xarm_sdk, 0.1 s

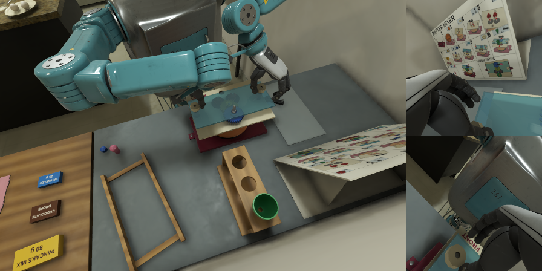R 392 -95 172, 0 0 -100, -98 17 0, 43, tips 11 19 124, 24 77 125, 6 77 125. L 489 90 171, 0 0 -100, -82 -57 0, 46, tips 16 -17 124, 24 -77 125, 7 -77 125. Base. Camera 741 -244 603, -46 20 -87, 52 85 -8
right.set_servo_cartesian([391.6, -94.8, 171.7, -179.9, 0.1, -100.0])
right.set_gripper_position(380)
right.move_thumb(11.1, 19.3, 124.2)
right.move_index(23.9, 77.0, 125.3)
right.move_middle(6.2, 77.4, 125.2)
left.set_servo_cartesian([489.1, 90.3, 171.5, -179.9, -0.3, -54.9])
left.set_gripper_position(403)
left.move_thumb(15.9, -16.7, 124.3)
left.move_index(23.7, -77.3, 125.3)
left.move_middle(6.8, -77.2, 124.9)
base.move(0.0, 0.0, 0.0)

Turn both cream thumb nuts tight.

right.set_servo_cartesian([403.7, -110.8, 171.7, -179.8, 0.1, -100.0])
right.set_gripper_position(433)
right.move_thumb(12.5, 13.1, 124.1)
right.move_index(23.9, 76.8, 125.4)
right.move_middle(6.1, 77.1, 125.3)
left.set_servo_cartesian([470.5, 97.8, 171.5, -179.9, -0.2, -54.9])
left.set_gripper_position(410)
left.move_thumb(15.8, -16.3, 124.3)
left.move_index(23.8, -77.8, 125.4)
left.move_middle(6.8, -77.1, 124.9)
base.move(0.1, 0.0, 0.0)
